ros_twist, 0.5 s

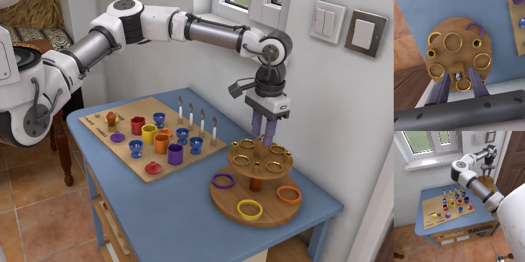R 731 -204 189, 0 0 -100, 25 97 0, 37. Base. Camera 96 -630 644, 59 62 -51, 73 -68 3

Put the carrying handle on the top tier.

twist: {linear: {x: -0.038, y: 0.167, z: 0.078}, angular: {x: -0.01, y: 0.00, z: 0.30}}
gripper: {position: 0.046}
cmd_vel: {linear: {x: 0.000, y: 0.000}, angular: {z: 0.000}}
